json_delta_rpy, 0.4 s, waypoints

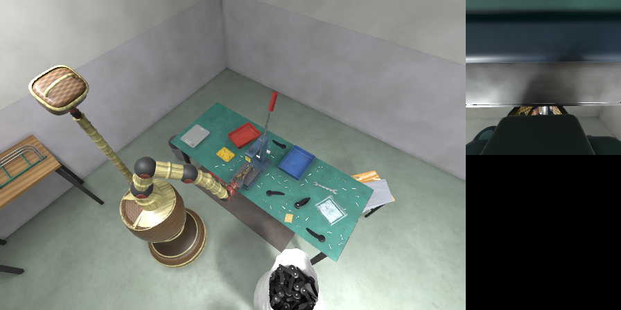R 732 -90 804, 94 35 -3, -35 94 -3, 3. Base. Camera 228 -802 2293, 26 49 -83, 86 -52 -4

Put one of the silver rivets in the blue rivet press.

{"arm": {"position": {"x": 3.6, "y": 1.1, "z": 0.7}, "rotation": {"roll": -0.1, "pitch": -0.1, "yaw": 0.0}, "grip": 0.00}, "base": {"forward": 0.0, "left": -0.1, "turn_left": 0.0}}
